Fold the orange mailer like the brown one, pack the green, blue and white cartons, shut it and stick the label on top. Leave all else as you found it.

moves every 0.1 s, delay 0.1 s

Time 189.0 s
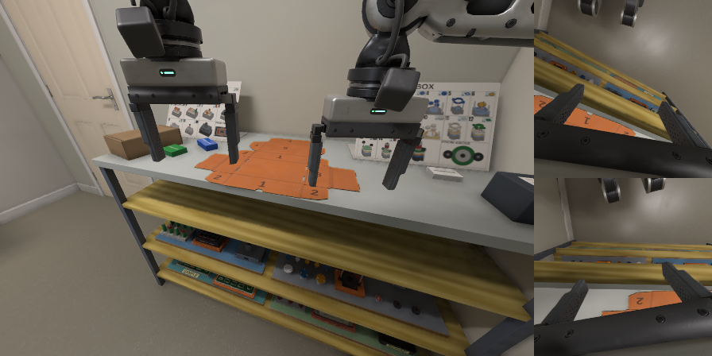C529 R532539312500600500400500508110e592495273 L471529315500600500400500508110e410487278 E504529

hold
R500499500 L500499500
R500495500e500495500 L500495500e500495500
R500489500e500489500 L500489500e500489500
R500484500e500483500 L500484500e500483500
R500480500e500480500 L500480500e500480500
R500476500e500478500 L500476500e501478500
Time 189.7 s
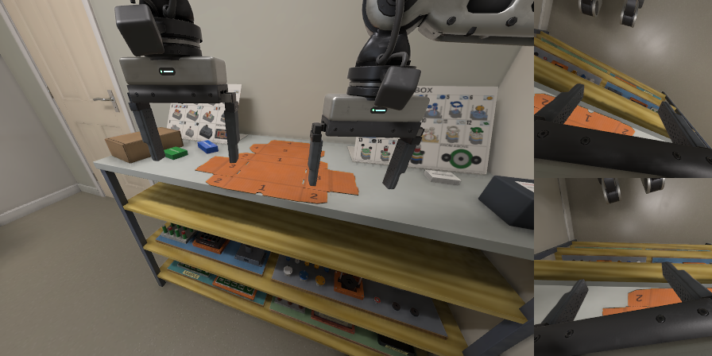C529 R532539312500600500400500508110e592494273 L471529315500600500400500508110e410485277 E504529

R500473500e499477500 L500473500e501477500
R500474500e499477500 L500474500e501477500
R500477500e500478500 L500478500e500478500
R500479500e500478500 L500479500e500479500
R500479500e500479500 L500479500e500479500
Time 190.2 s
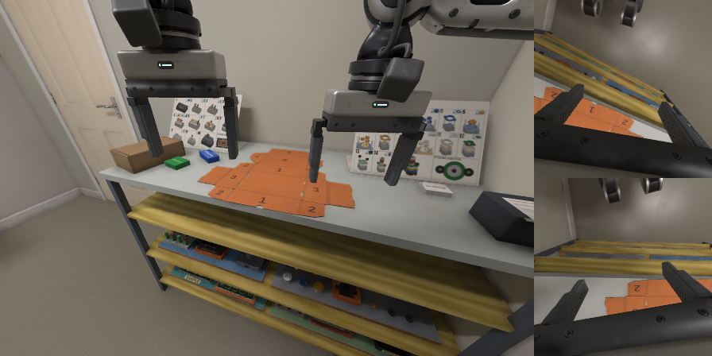C529 R532537312500600500400500508110e592494273 L471527315500600500400500508110e410485277 E504529

R500480500e500479500 L500480500e500479500
R500480500e500479500 L500480500e500479500
R500479500e500479500 L500479500e500479500
R500479500e500479500 L500479500e500479500
R500479500e500479500 L500479500e500479500
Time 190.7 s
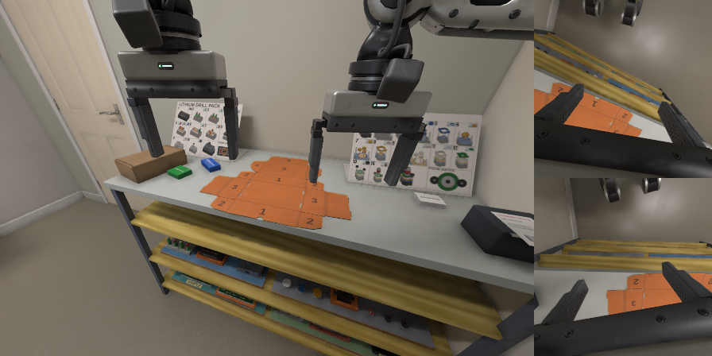C529 R532537312500600500400500508110e592494273 L471527315500600500400500508110e410485277 E504529

R500479500e500479500 L500479500e500479500
R500479500e500479500 L500479500e500479500
R500480500e500479500 L500480500e500479500
R500480500e500479500 L500479500e500479500
R500479500e500479500 L500479500e500479500
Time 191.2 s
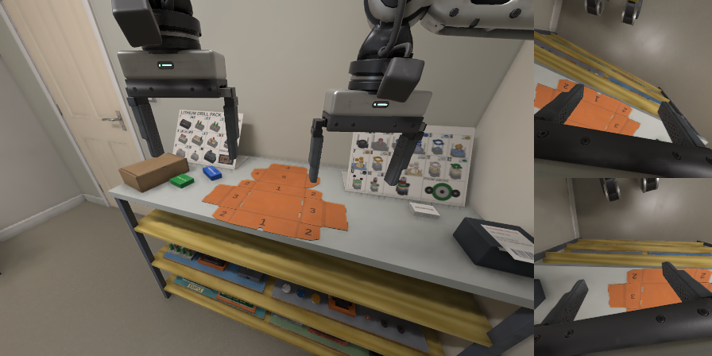C529 R532537312500600500400500508110e592494273 L471527315500600500400500508110e410485277 E504529

R500479500e500479500 L500479500e500479500
R500479500e500479500 L500479500e500479500
R500480500e500480500 L500480500e500479500
R500483500e501481501 L500484500e499480501
R500489500e501484501 L500489500e498483501
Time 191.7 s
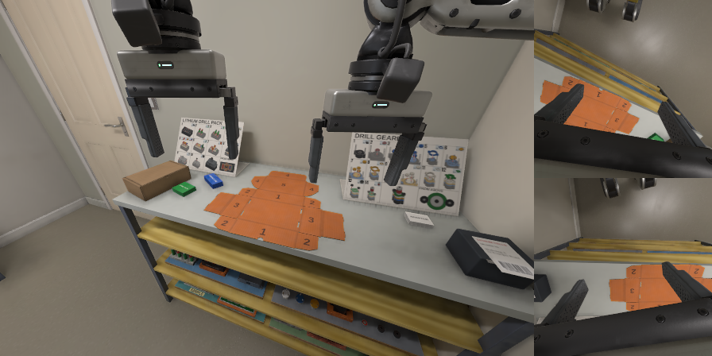C529 R532538312500600500400500508110e592494273 L471527315500600500400500508110e410485277 E504529

R500494500e501491500 L500494500
hold
hold
hold
hold
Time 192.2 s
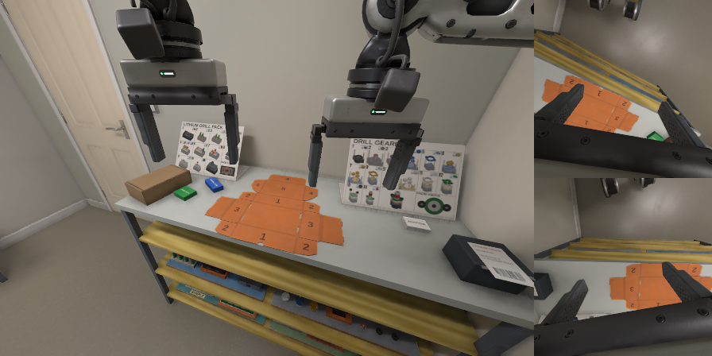C529 R532539312500600500400500508110e592495273 L471529315500600500400500508110e410486277 E504529

hold
E498509
E494532
E488560
E484577
E485573
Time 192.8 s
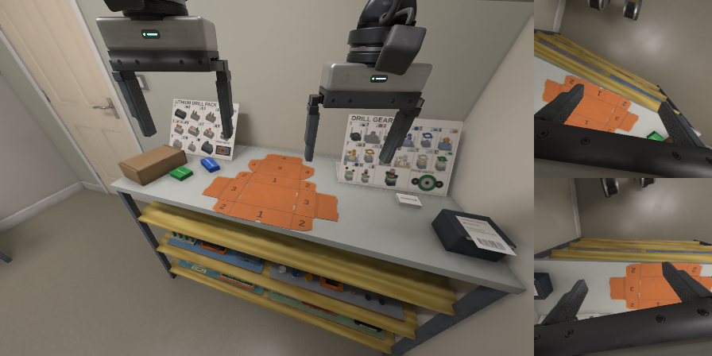C540 R529535314500600500400500504110e590491278 L467525315500600500400500504110e408482275 E502540

E490549
hold
hold
hold
hold
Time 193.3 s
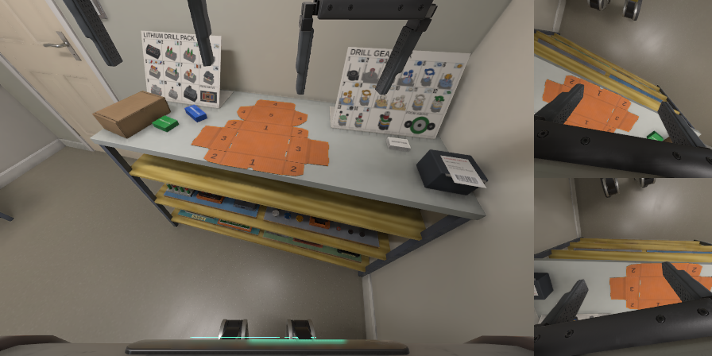C550 R526531317500600500400500501110e588488283 L464521316500600500400500501110e407479274 E500550

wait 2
B501500501
B507500510
B518500526
R499501502 B531501543
L498501503 B541502556
R498501503 B547503564
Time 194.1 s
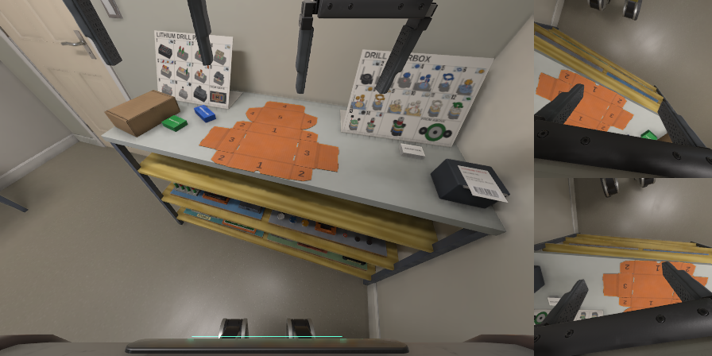C550 R526531317500600500400500501110e587488288 L464521316500600501400500501110e405479275 E500550

B549503569
B548503568
B544503563
B537502552
B528501539
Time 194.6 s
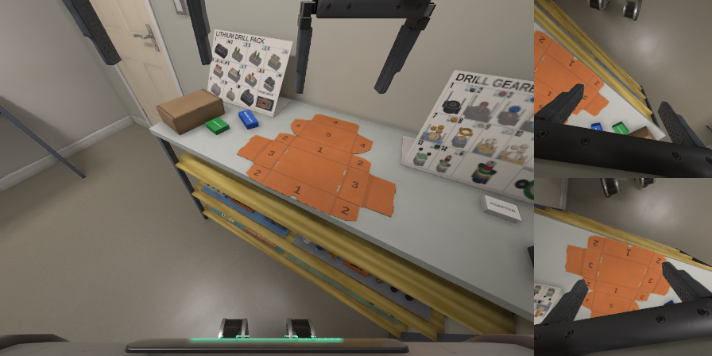C550 R526531317500600500400500501110e587487286 L464521316500600500400500501110e405479274 E500550

B516500522
B505500504
R502499497 L502499498 B500500488
B502500473
B505500459
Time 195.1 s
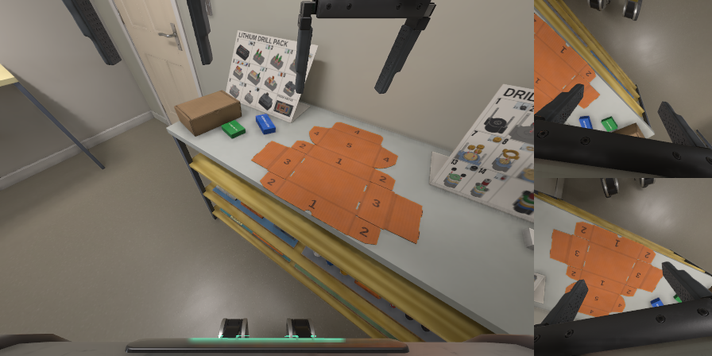C550 R526531317500600500400500501110e589488282 L464521316500600500400500501110e407479276 E500550

R501501502 L501501503 B507500447
B509500438
B510499431
R501500500 B510499427
B510499426
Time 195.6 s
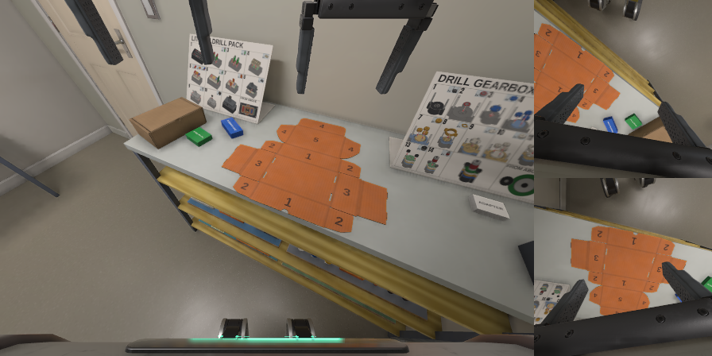C550 R526531317500600500400500501110e590488281 L465521316500600500400500501110e409479277 E500550

B509500428
B508500434
B507500442
B506499453
B505500465
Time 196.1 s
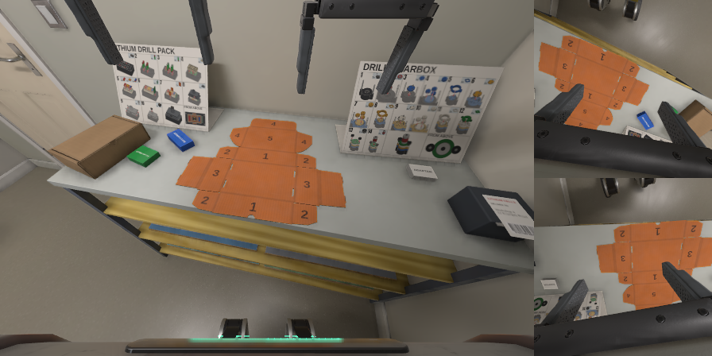C550 R526531317500600500400500501110e590488282 L465521316500600500400500501110e408479276 E500550

R499500500 B503500480
hold
R498500500 L498500499
hold
hold
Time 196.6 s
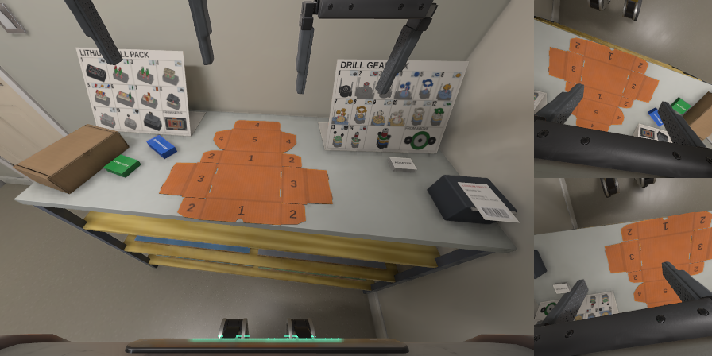C550 R526531317500600500400500501110e588488283 L464521316500600500400500501110e407479274 E500550

hold
R501514499500500500460 L493516501500500500460
R502529499500501500460 L486532502500501500460
R503540499500502500460 L481544504500501500460
R503544499500502501460e509515504 L480547505500501499460e479519500
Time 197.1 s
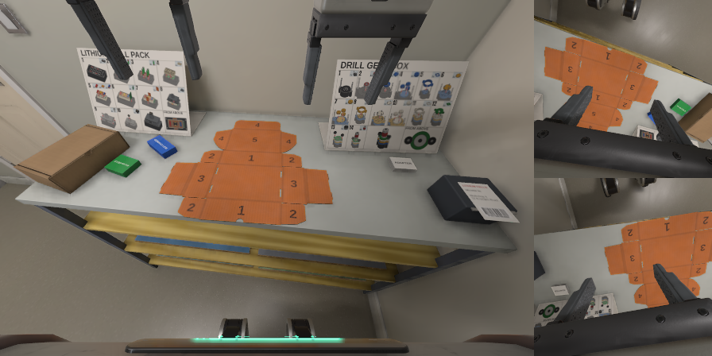C550 R526539317500600500400500502061e591492284 L461530316500600500400500502062e401484275 E500550

R504545498500501501460e509515504 L479549504500501499460e480520499
R504545497500501500468e507516505 L478550503500502500468e481522500
R503546498e506517506 L478551503e482523501
R503546498500501501500e505517507 L478550504500501500500e484523500
R504545498500502501500 L478550504500502499500e485523500
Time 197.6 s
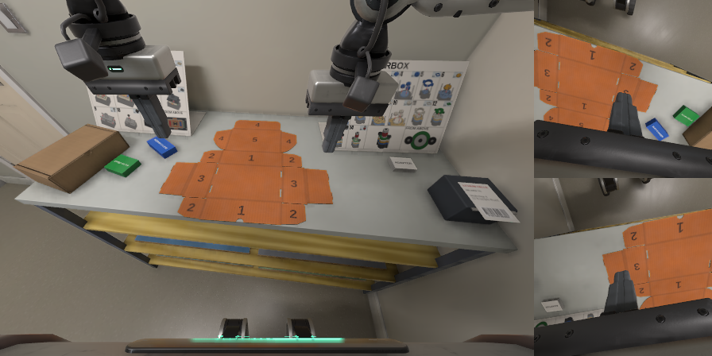C550 R528564316499600500400499504000e594500287 L449557318501600500400501504000e391496275 E500550

R504545498 L479550504e485529501
R503545498500501500500 L479550504500501500500e485533502
R503545498500501500500 L478550504500501500500e486535501
R503545498500502500500 L478550504500502500500e488531499
R503546498 L479550504e491528499
